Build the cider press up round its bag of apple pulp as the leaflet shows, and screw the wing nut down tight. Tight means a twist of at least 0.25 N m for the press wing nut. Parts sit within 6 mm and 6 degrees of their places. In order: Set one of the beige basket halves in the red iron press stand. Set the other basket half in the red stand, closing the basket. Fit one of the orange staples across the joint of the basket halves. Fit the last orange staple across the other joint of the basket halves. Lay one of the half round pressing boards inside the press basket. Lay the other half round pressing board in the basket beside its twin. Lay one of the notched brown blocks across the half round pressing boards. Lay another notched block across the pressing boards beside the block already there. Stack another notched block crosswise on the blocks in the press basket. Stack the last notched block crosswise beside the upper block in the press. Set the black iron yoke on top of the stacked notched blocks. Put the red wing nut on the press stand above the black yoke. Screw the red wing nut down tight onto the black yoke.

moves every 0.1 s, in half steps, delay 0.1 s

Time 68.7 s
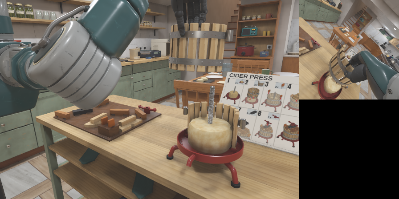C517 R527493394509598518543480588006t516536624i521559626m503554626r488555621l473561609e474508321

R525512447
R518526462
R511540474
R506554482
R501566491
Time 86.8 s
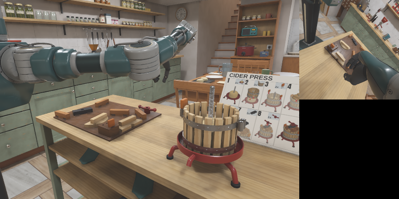C517 R509541468500600501406500535022t515528624i521565625m504566625r488566621l472568609e495512391

B501519549
B500513533
B500506516
hold
hold
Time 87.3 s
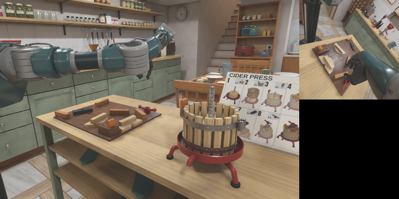C517 R493541489500600501402500522022t515528624i521565625m504566625r488566621l472568609e488512414

hold
hold
hold
hold
hold
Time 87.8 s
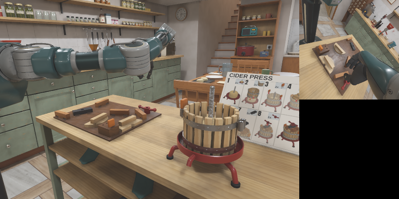C517 R493541489500600501403500522022t515528624i521565625m504566625r488566621l472568609e488512414

hold
R483510488500504500500t500498500i500502500m500502500r500502500l500502500
R468522474500510500500
R449538456500516500500
R437548443502520499500
R427556437500522500500
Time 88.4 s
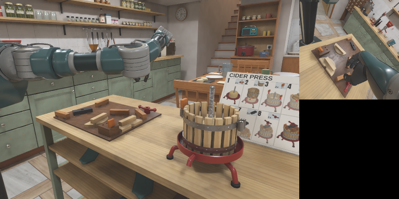C517 R488545484500600501404500528026t515526624i521567625m504567625r488568621l472569609e488514405

R426556438501522502500
R427558440501522502500
R429558439501524502500
R427558437500524500500e459494409
R429556439500522500500
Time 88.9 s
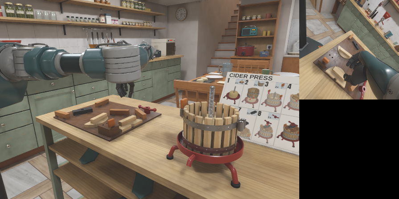C517 R470560469500600501412500547026t515526624i521567625m504568625r488568621l472569609e481513380

R439552449503518500500
R451548459501514502500
R469536476500510500500
R486524488
R496512498
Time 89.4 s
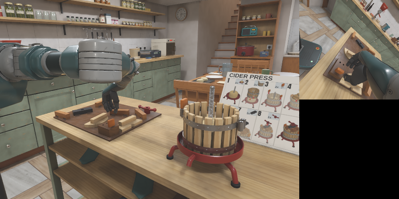C517 R457573457501600501420500560026t515526624i521567625m504568625r488568621l472569609e472510364

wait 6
R498498501
hold
hold
hold
R494510499
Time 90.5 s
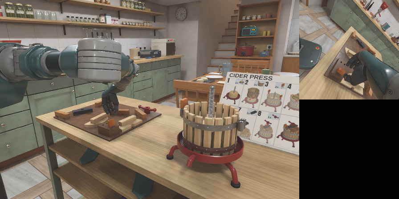C517 R456574456501600501420500560026t515526624i521567625m504568625r488568621l472569609e472510364

R490520497t500502500i500498500m500498500r500498500l500498500
R490534497501500502500t501504500m500499500
R493538498t500501500m500499500l500499500
R496534498t500503500i500498500m500499500
R496522498t501507498i500496499m500498499r500495500l500495500
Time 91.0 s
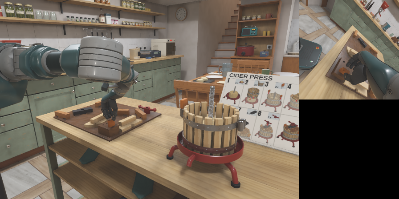C517 R455581456500600502420499560022t515529624i521565625m504566625r488566621l472568609e472510365

R497510500t500503500i500495500m500496500
Rt500502500i500496500r500495500l500495500
Rt499500501i500497500m500497500r500495500l500495500
Rt500502501i500495500m500496500r500495500l500495500
Rt500503500m500496500r500495500l500495500
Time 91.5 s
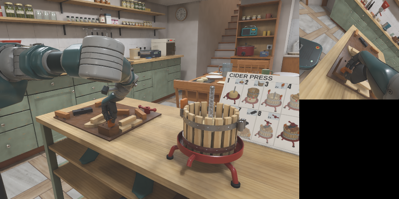C517 R455584456500600502420499560013t515533624i521559625m504562625r488558622l472560609e473510366

Rt500504500i500497500m500496500r500495500l500495500
Rt500499500i500501500m500496501r500495500l500495500
Rt500502499i500498499m499500500r500498500l500498500
Rt501508498i499495499m500500499
Rt501514496i499493498m500499498
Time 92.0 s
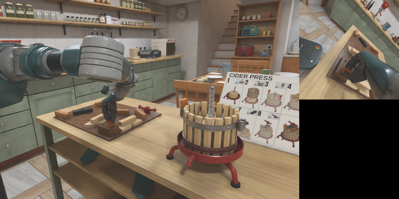C517 R455583456500600502420499560010t515533624i521558625m504558626r488552622l472554609e472510366

Rt501515495i499492497m500497498
R497498500i500491496m500496498
R498486501i500490497m500495499r500499500l500499500
R498468501m501495498
R498448501500502500500
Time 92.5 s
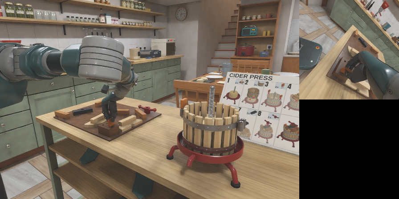C517 R455582456500600502420499560007t515536624i522558626m504559625r488552622l472554609e472510365

R504436502500504500500e489506486
R528436507500516500500e489508486
R556446511498530501500e490502487
R580456517498542501500e495500494
R597464519497550500500
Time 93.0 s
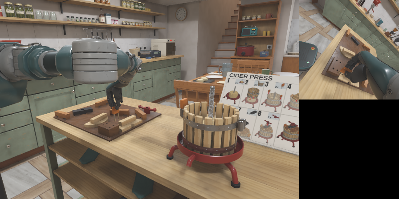C517 R463567457500600501430499571007t515535624i522557626m505559625r488552622l473554609e470510362

R604464522499556498500
R606468521499556498500
R605466523502556499500
R605466523502556499500
R604466522499556498500
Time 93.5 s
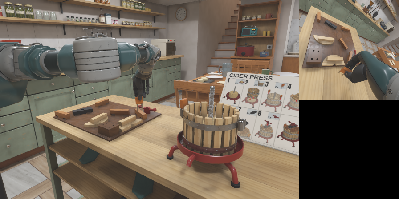C517 R490558463500600501472499596007t515535624i522557626m505559625r488552622l473554609e471509363

R604466519499556498500e520498530
R603466517499556498500e520502530
R598466511502556499500e516502525
R592466503500556497500
R588464494499556498500
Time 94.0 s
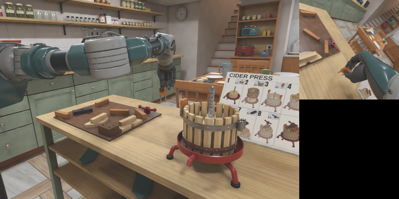C517 R517550467499600501521499598007t515535624i522557626m505559625r488552622l473554609e475508370

R582466483499556498500
R579466475499556498500t502513496
R571466464499556498500
R567464457499556498500
R560466447499556498500
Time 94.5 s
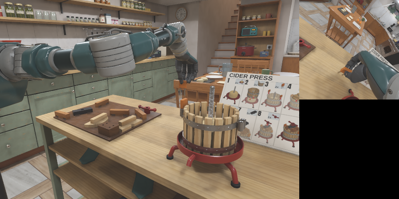C517 R538542461499600500565500576007t515535624i522557626m505558625r488552622l473554609e477507374

R556466438500556500500
R550466427500556500500e496498495
R545464421499556498500e495498494
R538464411499554498500e496498491
R535464404499554498500e494494489
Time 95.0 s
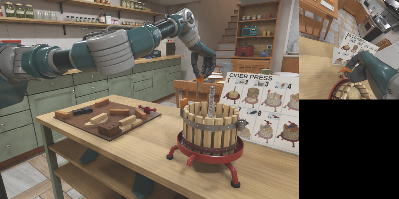C517 R553533444499600500594500535007t515535624i522557626m505558625r488552622l473554609e477506373

R533466398500556500500e492490489
R532466396500556500500
R532464396500556500500
R530464397500554500500
R530468400497554500500
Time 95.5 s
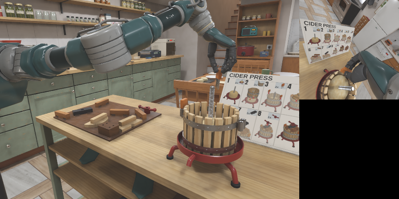C517 R562524417499600501599501486007t515535624i522557626m505558625r488552622l473554609e475503370

R528474404497552500500
R523484415500546500500
R522498426500540500500
R517512440499532498500
R512526453497526500500
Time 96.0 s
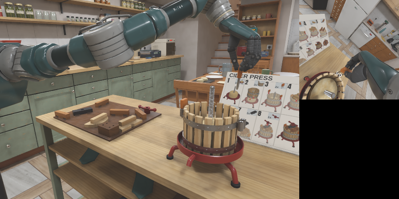C517 R569520394499600502585501447007t515535624i522557626m505558625r488552622l473554609e476501373

R508542467500518500500
R504554479500512500500
R500560490
R498560497
R496546501t503513496i499490496
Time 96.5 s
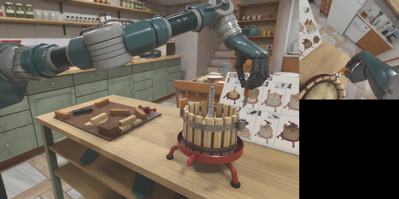C517 R571533388500600501578501437007t515535624i522557626m505558625r488552622l473554609e475502371

R497530502
hold
hold
R496498501
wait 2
R496502501499502498500
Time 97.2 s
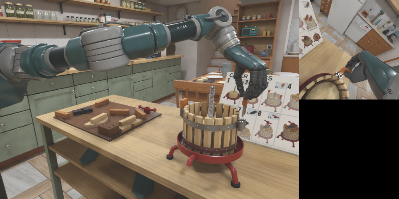C517 R571539388500600501578501437007t516535624i522557626m505558625r488552622l473554609e474503369

R493504500
R490510500496504498500
R489514498496506498500
R492518499
R494520499
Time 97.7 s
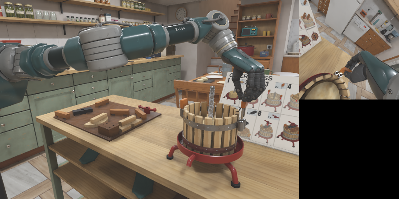C517 R570541388501600499576498435007t516535624i522557626m505558625r488552622l473554609e473503368

R496524501
R496526501
R497530500
R497532500
R497526500
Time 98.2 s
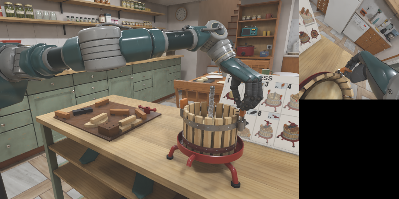C517 R570548387501600499576498435007t516535624i522557626m505558625r488552622l473554609e473504367

R497516500
R497508500
R496504501
hold
hold
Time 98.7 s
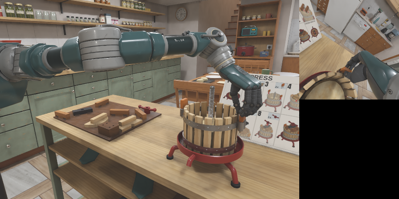C517 R570552387502600499576498435007t516535624i522557626m505558624r488552622l473554609e473504367

Rt501507498i499495498m500498499
Rt500501500i500500501m500499500
Rt500499500i500501500m500501500r500501500l500501500
Rt500498500i500501500m500502500r500502500l500502500
Rt500498500i500502499m500503500r500503500l500503500
Rt500497500i500503500m500503500r500504500l500504500
Rt500494500i500507500m500505500r500509500l500509500
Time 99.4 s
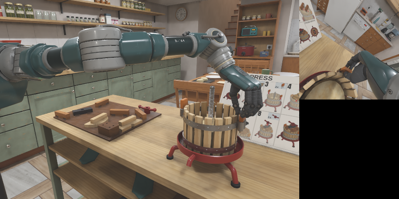C517 R569552387501600499576498435012t516533624i522559626m505561625r488554622l473556609e473504367

Rt499494500r500509500l500508500
R498498501t499494500r500509500l500508500
Rl500505500
R498486501t499500500
R496464501t500502500i499500499
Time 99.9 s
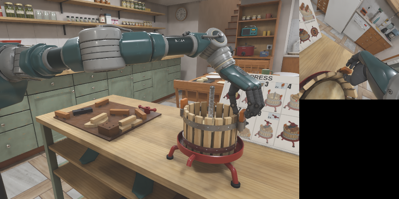C517 R570552387501600499576498435025t515525624i522566626m505565625r488566622l473567609e473504367

R494434502t500503500
R492410503499498498500m499500501
R487404510500492500500
R478414517500486500500
R468432524502478499500t500494500i500506500m500507499r500506500l500506500
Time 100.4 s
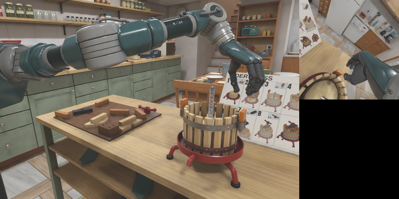C517 R568533388501600499578498437022t515528624i521566625m504565626r488566622l473568609e473502368

R458450531502472499500t500492500i500508500m500508499r500508500l500508500
R447470540503464500500m500507500
R439488549503456500500
R429506556504450502500
R420520563504444502500
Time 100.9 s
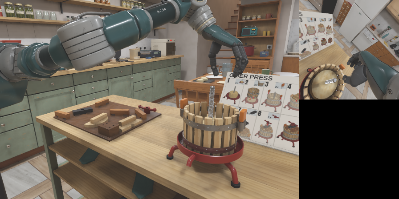C517 R556524398502600501593498464038t515521624i521574625m504574625r488574622l473576609e467500360

R415530569504440502500
R411536572504436502500
R410538573504436505500
R410538573504436505500e476534475
R411538575504436505500e485538484
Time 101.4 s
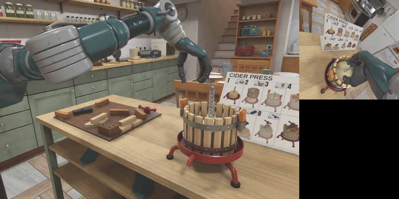C517 R534532415499600503599500517038t515520624i521574625m504574625r488574622l473576609e457505349

R413538573504436505500
R411540575504436505500
R411538575502436503500
R411538575501436504500
R411538575501436504500e518522511
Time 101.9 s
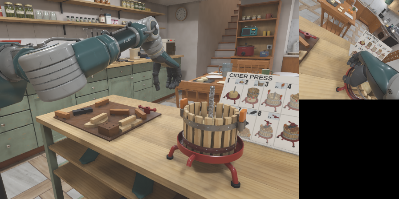C517 R511542434494600503574502567038t515520624i521574625m504574625r488574622l473576609e454513346

R411538575502436506500
R411538575502436506500
R411536575499436506500e539512535
R409538576498436504500e546512541
R411536575500436503500e550506553
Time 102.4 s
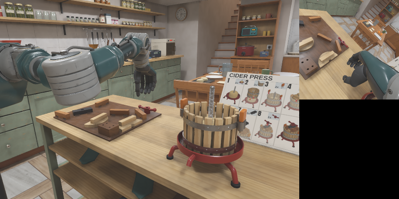C517 R488551452490599498525505597038t515520624i521574625m504574625r488574622l473576609e460517351

R410538573498438504500e554502562
R411534575499438506500e557496569
R410538573498438504500e559494581
R410536573500438503500e557494592
R410536573498438501500
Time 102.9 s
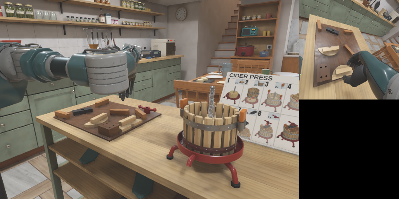C517 R465561470490599490470506595038t515520624i521574625m504574625r488574622l473576609e475517369

R410536573497438502500
R409538571497436502500
R410538570498438501500
R414538565498442501500
R430542553498452501500
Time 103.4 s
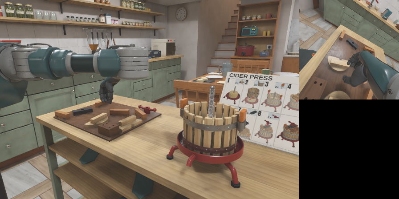C517 R443571489496599483424508564038t515520624i521574625m504574625r488574622l473576609e487515401

R449548536498468501500e501506587
R473546518500482500500
R489534506
R496522498
hold
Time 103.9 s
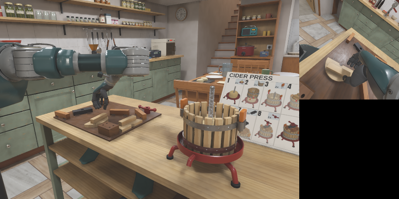C517 R434582495499598482411508546038t515520624i521574625m504574625r488574622l473576609e488517422

hold
hold
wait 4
R497508500
R497520500t500502500i500498500m500498500r500498500l500498500
R499536498499498498500t500504500i500499500m500499500
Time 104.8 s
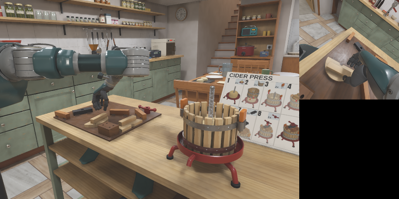C517 R434583495499598482412508546038t515521624i521574625m504574625r488574622l473576609e488517422

R499542498t501509499i500497500m500498500
R497536500t500501500i500501500m500499500
R497522500t500497500i500499500
R498510497
Rt500498500
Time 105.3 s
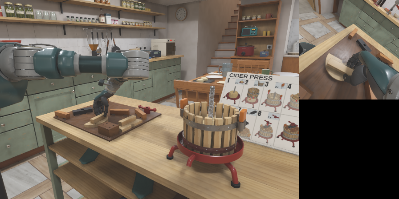C517 R434592495500598481411509545033t515523624i521572625m504572625r488572622l473574609e487520424

hold
Rt500502500i500499500m500497500r500497500l500497500
Rt500504500i500496500m500495500r500495500l500495500
Rm500495500r500495500l500495500
Rt500504500i500497500m500495500r500495500l500495500
Rt500503500i500497500m500495500r500495500l500495500
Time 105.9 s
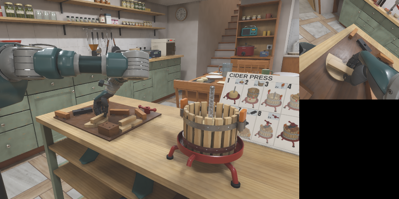C517 R434592495500598481411508545027t515526624i521568625m504567625r488568622l473570609e487520423

Rt500503500i500497500m500495500r500495500l500495500
Rt500499500i500497500m500500499r500495500l500495500
Ri500496500m500501499r499500500l500495500
Rr500501500l500495500
Ri500499500l500495500
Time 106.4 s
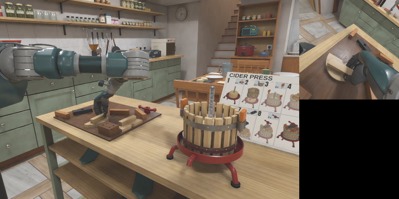C517 R434592495500598481411508545023t515526624i521564625m504564625r487562622l473562609e487520423

Rt500507499i500499500m500499500r500498499l500501500
Rt501514497i500495498m501497499
R497496500t501518495i500492497m501496499
R499476498r500498499
R500454493500502500500i500490498m500495499r501497499
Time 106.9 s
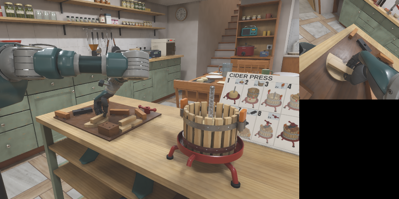C517 R434592495500598481411508545020t515529624i521563625m504564625r487563621l473561609e487520423

R508440471500510500500i500490497
R516436445500516500500
R529442418498524501500r500498500
R534454402498530501500
R537460397498532501500
